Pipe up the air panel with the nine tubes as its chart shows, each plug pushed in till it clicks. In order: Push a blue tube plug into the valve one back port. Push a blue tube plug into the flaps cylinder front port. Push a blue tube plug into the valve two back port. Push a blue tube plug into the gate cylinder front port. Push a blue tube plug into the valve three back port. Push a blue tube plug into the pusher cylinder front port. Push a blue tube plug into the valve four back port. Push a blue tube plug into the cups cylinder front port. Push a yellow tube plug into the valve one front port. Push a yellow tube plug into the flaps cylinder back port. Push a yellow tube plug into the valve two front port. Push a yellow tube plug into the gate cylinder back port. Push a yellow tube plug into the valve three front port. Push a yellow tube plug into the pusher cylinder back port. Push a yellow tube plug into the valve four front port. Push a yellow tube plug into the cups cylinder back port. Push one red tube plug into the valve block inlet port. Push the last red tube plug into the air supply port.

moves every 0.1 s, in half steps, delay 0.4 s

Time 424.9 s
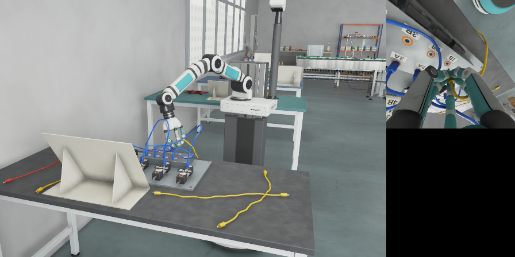C517 R480644654526595484582469451010t500489644i511496646m510510646r491511646l488496646e528543732

hold
hold
hold
hold
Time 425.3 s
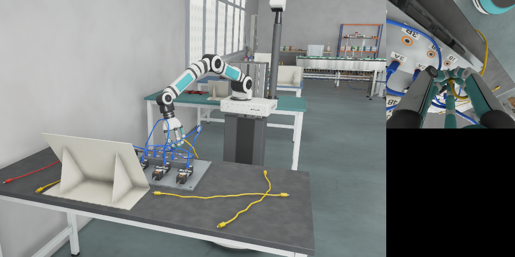C517 R480644654526595484582469451010t500489644i511496646m509510646r491511646l488496646e528543732

hold
hold
hold
hold
